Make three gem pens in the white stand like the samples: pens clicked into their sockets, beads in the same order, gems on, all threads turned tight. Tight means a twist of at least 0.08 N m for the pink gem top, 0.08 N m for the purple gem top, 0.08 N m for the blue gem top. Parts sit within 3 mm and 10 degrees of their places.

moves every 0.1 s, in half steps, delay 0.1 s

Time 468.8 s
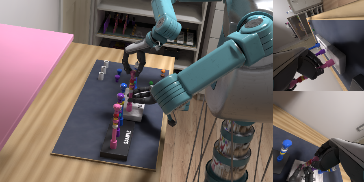C529 R514684617500600500413500549017t516529625i521562625m505561625e539625677 L516713618408537512487501401005t514464623i521443625m505444626e539654529

R498500501500498500500t500504499i500498500m500499500
R498500501500488500500t499500500i500499500m500500501
R498502501500452500500t500499500i500501500m500501500
R500502500500414500500t500498500i500502500m500502500e504472574
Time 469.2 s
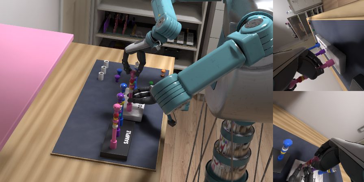C529 R514684617500600500410500543018t516528625i521562625m504561626e539625678 L516713618408537512487501401005t514463623i521443625m505444626e539654529

R502500499500392500500t500498500i500503500m500503500
R502500499500386500500t500498500i500503500m500503500e518474592
R502500499499386498500t500495500i500506500m500507500
R503500501499390498500t500497500e522468569
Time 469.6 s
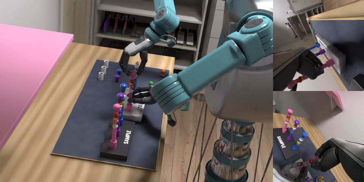C529 R515685617500600501405500469024t516526625i521565625m504564625e541620694 L516713618408537512487501401005t514464623i521443625m505444626e539655529

R503500501497404499500i500504500m500505500
R500498500497420499500e509454516
R497498499498428501500
R497498499498434501500
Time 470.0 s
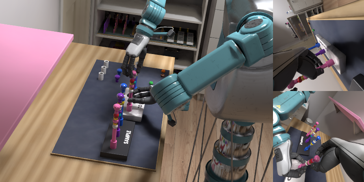C529 R515685617500600501444501417032t516523625i521570625m504570625e544612704 L516713618408537512487501401005t514464623i521443625m505444626e539655529

R498500501500438500500
R498498501500440500500e498552505
R500500500500434500500e499586503
R501502502500420500500e498596484
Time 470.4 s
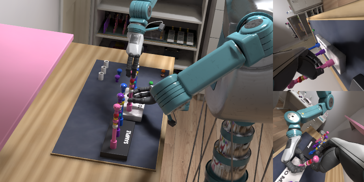C529 R515684617500600501486501401032t516523625i521570625m504570625e544613704 L516713618408537512487501401005t514464623i521444625m505444626e539655529

R501500502500406500500
R500502500500394500500
R498500501500390500500
R498502501500388500500e479498385
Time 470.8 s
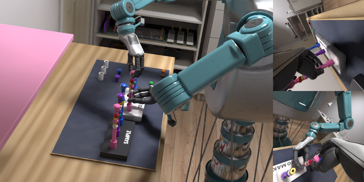C529 R515684618500600500552500415032t516523625i521570625m504570625e542628695 L516713618408537512487501401005t514464623i521443625m505444626e539654529

R498502501501388502500
R498500501503386501500 Lt506469485
R498500501503392501500
R497498499503428503500
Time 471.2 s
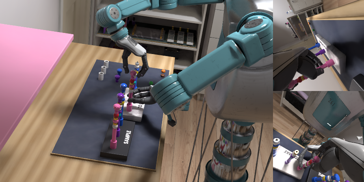C529 R515684618501600499598498479032t516523625i521570625m504570625e539628670 L516713618408537512488501401005t514464623i521444625m505444626e539655529

R496498502503470503500
hold
hold
hold
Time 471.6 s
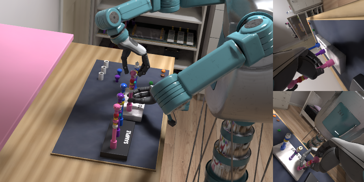C529 R515684618501600500600499501032t516523625i521570625m504570625e540627660 L516713618408537512487501401005t515464623i521444625m505444626e539655529

Rt499507500i500495500m500495500
hold
Rt500507500i500495500m500495500
Rt500506500i500495500m500495500
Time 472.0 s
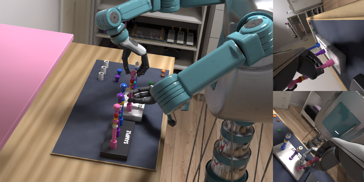C529 R515684618500600500600500501022t515528625i521566625m504566625e540627660 L516713618408537512487501401005t515464623i521444625m505444626e539655529

Rt500501500i500495500m500495500
Ri500495500m500495500
Rt500503499i500499500m500499500
Rt501508498i500498499m500499499
Rt501513496i499496498m500498498
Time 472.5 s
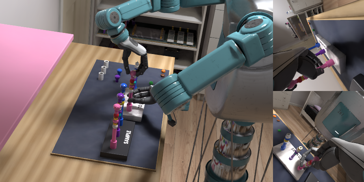C529 R515684618500600500600500501018t515529625i521562626m504562626e540627660 L516713618408537512487501401005t515464623i521444625m505444626e539655529

Rt501511497
R500502500500518500500m500496499
R500502500500558500500t500508498i500496499m500497499e491502562
R500502500500590500500t500507498i500497499
R500502500500602500500
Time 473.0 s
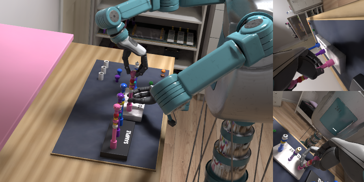C529 R515684618500600500599500483016t515531624i521562625m504563625e540627666 L516712618408537512487501401005t515464623i521444625m505444626e539655529

R499502498498604501500t501508498i500496499e508506618
R499502498498604501500m500496499
R499502498498604501500t500509498i500495499
R497502499497604499500e522482590
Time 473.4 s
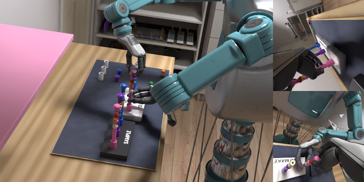C529 R515684618499600501561501421016t515531624i521562625m504563625e541628689 L516712618408537512487500401005t515464623i521444625m505444626e539654529

R497500499497598499500
R497500499500586500500e511446543
R496502500500574500500
R497502499498570501500
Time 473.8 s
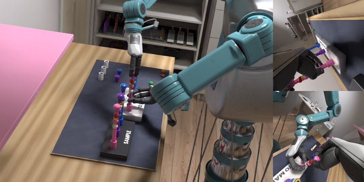C529 R515684618500600501496501400016t515531625i522562625m504563626e545621704 L516712618408537512487500401005t515464623i521444625m505444626e539655529

R497502499500570500500e504488509
R496502500499572498500
R496502500499580498500
R494502500500592500500
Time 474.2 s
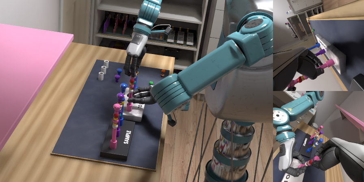C529 R515684617500600501448501414015t514532624i522561625m504563626e545617706 L516712618408537512487501401005t515464623i521444625m505444626e539655529

R494502500501602502500
R494500500499606503500t504508498m500494498e480528437
R494500500499606503500
R493502503500606500500e481522413
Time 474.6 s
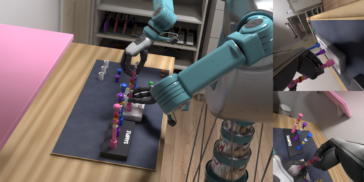C529 R515684617500600500405500468015t511532624i522561625m504563626e542623698 L516712618408537512487501401005t515464623i521444625m505444626e539654529

R495500504502584499500t507509498m500496498
R498500501503542501500
hold
R498500501500502500500
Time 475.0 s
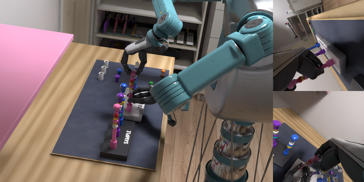C529 R515684617500600500403500523016t511530624i522561625m504561625e540627684 L516712618408537512487501401005t515464623i521444625m505444626e539655529

Rt508511498m500499500
Rt506508499i499496499
R497502499500498500500t502503500i500499500m500499500
R496502500499490498500t500499500i500501500m500501500
R497502499499460498500t500499500
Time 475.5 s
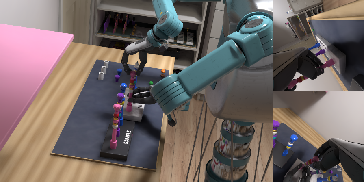C529 R515684617499600500403499523016t511530625i522562626m504561625e540627684 L516712618408537512487500401005t515464623i521444625m505444626e539654529

R497502499499428498500t501498500i500502500m500503500
R500502500500410500500t501498500i500503500m500503500e515476574
R501500502500406500500t501495499i500506500m500506500
R503500501500404500500t503495499i500506500m500506500
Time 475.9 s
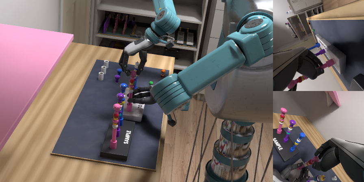C529 R514685617500600500402500481021t511527625i522564626m504563625e542624695 L516712618408537512487500401005t515464623i521444625m505444626e539654529

R502500499499406498500t503497499i499505500m500505500
R502500499499412498500t503500500e510466530
R500500500499420498500e504454509
R498498501498442501500
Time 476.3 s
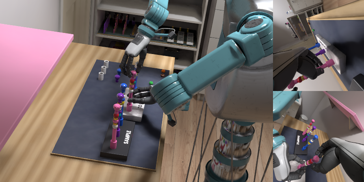C529 R515685617500600501435501424031t514523624i521570626m504569625e545619705 L516713618408537512487500401005t515464623i521444625m505444626e539655529

R497496499498472501500
Rt501500500e498494496
hold
R498502501
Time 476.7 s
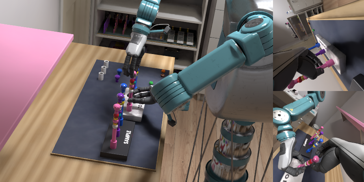C529 R515684617500600500457500410031t515524624i521570626m504569625e545614705 L516712618408537512487501401005t515464623i521444625m505444626e539654529

Rt500503500i500497500m500498500
R498500501500502500500t500505500i500495500m500496500
R499500498500504500500i500495500m500496500
R499500498500504500500t500504500i500494500m500496500
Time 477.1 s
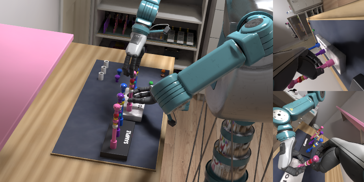C529 R515684617500600500457500410027t515526624i521568626m504568625e545614705 L516712618408537512487501401005t515464623i521444625m505444626e539654529

R500500500500504500500t500504500i500494500m500496500
R500500500500504500500t500504500i500494500m500496500
R500502500500506500500t500499500i500499499m500496500
R500502500500506500500i500500499m500496500
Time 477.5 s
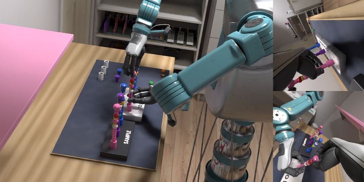C529 R515684617500600500454500411018t515529625i521563626m504563625e545614705 L516712618408537512487501401005t515464623i521444625m505444626e539654529

R500502500500508500500m500496500
R498502501500528500500m500495500 Li499520490m500514492
R498502501499552498500t501508498i500495499m500499499
R500500500500564500500t501514497i499492498m501498498
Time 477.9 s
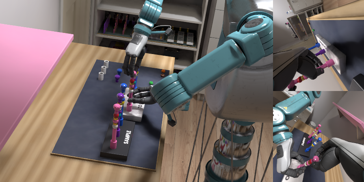C529 R515685617500600500445500417018t515528624i521563625m504559626e545615705 L516713618408537512487501401005t515464623i520444625m504444626e539654529

R500498500500566500500t502519494i499488496m501495497e491518478 Li502523489m501512493
R497498499500566500500t503519494i499488496m501493497
R497498499500566500500t505516495i499489496
R496498500501566502500t508518494i499489496 Li500522490m502511494
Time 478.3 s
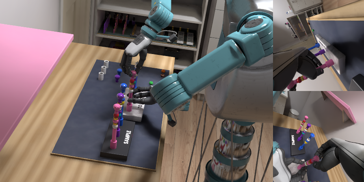C529 R515685617501600500413501450015t511531624i522561625m504561625e543620701 L516713618408537512487500401005t513463623i519443625m502444626e539654529

R496498502501566502500t509519494m500491496e486510450
R494498502500566500500t510519494 Li499521490
R495498504500562500500 Lt505469485i497519491
R497498503500540500500t513520494
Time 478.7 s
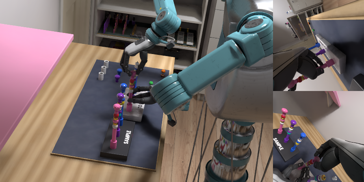C529 R515685617500600500400500495013t508531623i522559624m504560625e541623691 L516712618408537512488501401005t515464623i523443625m502444626e539654529

R498500501501516502500t513520494m500494498
Li501523489
Rt514521493
R499500498
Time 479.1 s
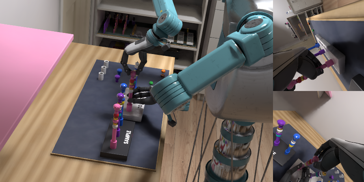C529 R514684617499600500401499512013t509531624i522560624m504558624e540624687 L516713617408537512488500401005t513463623i518443625m502444626e539655529

Rt507510497i499495498m500498499 Li499520491
Rt499500500i500499500m500501500
Rt500499500i500501500
R497500499499502498500t500498500i500502500m500502500 Li502523489
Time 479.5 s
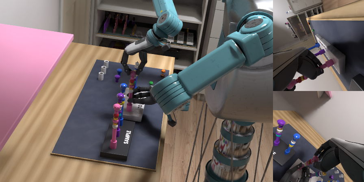C529 R514684617499600500401499513014t509530623i522560625m503558625e540624687 L516713617408537512488500401005t513463623i517443625m502444626e539655529

Rt501498500i500502500m500503500 L502500499
R499500498t501498500i500503500m500503500 L503494501
R500498500502498499500t504493500i500509500m500511500 L503492501i499521491
R502498499t507492500m500511500
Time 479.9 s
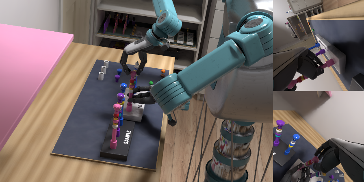C529 R514684617500600500401500514020t508527624i522563625m503561625e540624687 L516712617408538511488500401005t515463623i522443625m502444626e539654529

Rt507493501i499507501m501509501 L504498500t503470486
Rt504499501 L501502502i501524489m502512494
L500506500
Rt500502500 L499512498
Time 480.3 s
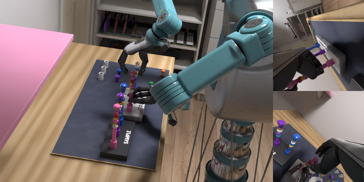C529 R514684617500600500401500513037t515519624i521572625m504572625e540624687 L516713617408538512487500401005t514463623i518443625m502444626e539654529

L498520496t503469485i498520491m502510494e500506504
R498502501e498494501 L500524494i497518491e500504504
L498524494
Lt506469485i498522489m503512494
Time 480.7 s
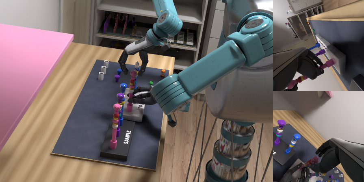C529 R515684617500600500401500513035t515522624i521572626m504572626e540624687 L516713617408536512488501401005t513463623i521443625m502444625e539655529

L498514496
L499506498
L500506500
hold
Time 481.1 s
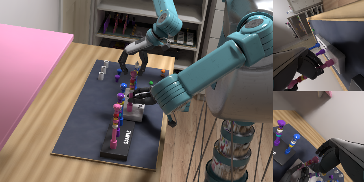C529 R514684617500600500401500513035t515522624i521572626m504572626e540623686 L516713617408536512488501401005t514463623i523443625m505444626e539655529

hold
hold
hold
hold
hold
